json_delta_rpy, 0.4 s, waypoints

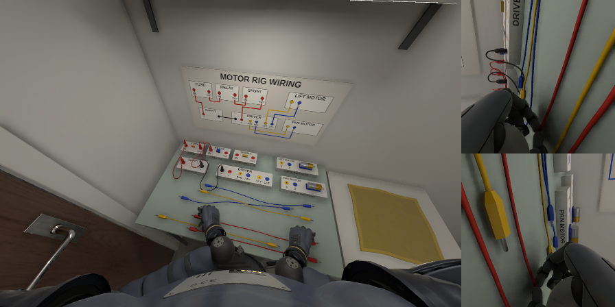R 217 -296 7, -8 -70 -71, 99 -11 0, 0, tips 18 36 107, 20 50 108, 7 44 74, -10 40 66, -22 39 60. L 322 111 6, 20 68 -71, -96 28 0, 0, tips 17 -39 108, 19 -53 109, 6 -43 74, -10 -40 66, -22 -39 59. Base. Camera 126 -4 676, 62 -2 -78, -4 -100 0

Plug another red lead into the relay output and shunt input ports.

{"right": {"position": {"x": -2.4, "y": 4.4, "z": 30.2}, "rotation": {"roll": -0.3, "pitch": -0.1, "yaw": -3.0}, "thumb": {"thumb_x": 0.0, "thumb_y": 6.6, "thumb_z": -2.5}, "index": {"index_x": -0.2, "index_y": -2.2, "index_z": -2.2}, "middle": {"middle_x": 0.0, "middle_y": 0.1, "middle_z": -4.4}, "ring": {"ring_x": 0.0, "ring_y": 0.0, "ring_z": -4.4}, "little": {"little_x": 1.0, "little_y": 0.0, "little_z": -3.0}}, "left": {"position": {"x": -4.4, "y": -1.9, "z": 30.5}, "rotation": {"roll": 0.1, "pitch": 0.0, "yaw": 0.0}, "thumb": {"thumb_x": 1.0, "thumb_y": -4.6, "thumb_z": -3.0}, "index": {"index_x": 1.1, "index_y": 4.3, "index_z": -3.0}, "middle": {"middle_x": 0.0, "middle_y": 0.0, "middle_z": -3.0}, "ring": {"ring_x": 0.0, "ring_y": 0.0, "ring_z": -3.0}, "little": {"little_x": 1.1, "little_y": 0.0, "little_z": -2.6}}, "base": {"forward": 0.1, "left": 0.0, "turn_left": 0.0}}
